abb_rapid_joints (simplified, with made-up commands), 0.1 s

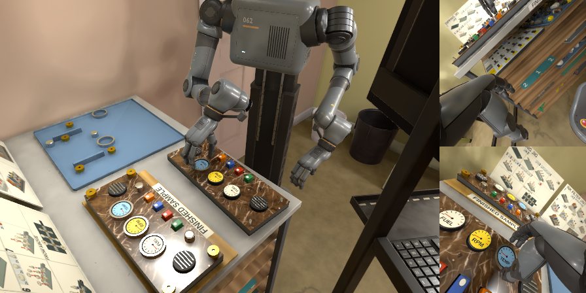R joints 18 12 -46 109 -15 -101 71, 508 -51 946, 1 0 -100, 91 -41 1, 57, tips 17 11 124, 27 85 125, 6 84 125, -13 40 66. L joints -52 17 -9 132 32 -47 -37, 252 251 782, 0 0 -100, -87 50 0, 80, tips 17 2 123, 28 -94 124, 6 -95 125, -17 -96 121. Torso joints 735. Base. Camera 1131 313 1533, -72 -35 -60, -44 90 1
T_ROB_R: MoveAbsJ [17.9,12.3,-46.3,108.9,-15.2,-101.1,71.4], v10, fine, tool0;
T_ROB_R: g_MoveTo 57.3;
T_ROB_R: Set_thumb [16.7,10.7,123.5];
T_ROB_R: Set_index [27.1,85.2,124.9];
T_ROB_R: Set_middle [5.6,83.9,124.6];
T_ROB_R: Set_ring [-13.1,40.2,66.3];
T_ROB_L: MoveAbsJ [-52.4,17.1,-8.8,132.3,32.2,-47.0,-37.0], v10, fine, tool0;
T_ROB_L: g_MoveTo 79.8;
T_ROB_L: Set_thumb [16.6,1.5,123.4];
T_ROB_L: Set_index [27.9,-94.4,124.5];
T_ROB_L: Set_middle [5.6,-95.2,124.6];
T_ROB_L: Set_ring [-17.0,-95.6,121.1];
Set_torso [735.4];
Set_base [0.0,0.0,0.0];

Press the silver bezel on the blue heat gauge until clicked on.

T_ROB_R: g_MoveTo 50.4;
T_ROB_R: Set_thumb [16.8,14.7,123.5];
T_ROB_R: Set_index [27.1,81.6,124.8];
T_ROB_R: Set_middle [5.6,78.9,124.6];
T_ROB_R: Set_ring [-13.1,40.2,67.4];
T_ROB_L: g_MoveTo 80.2;
T_ROB_L: Set_thumb [16.2,1.4,123.5];
T_ROB_L: Set_middle [5.6,-94.5,124.6];
T_ROB_L: Set_ring [-16.5,-95.5,121.1];
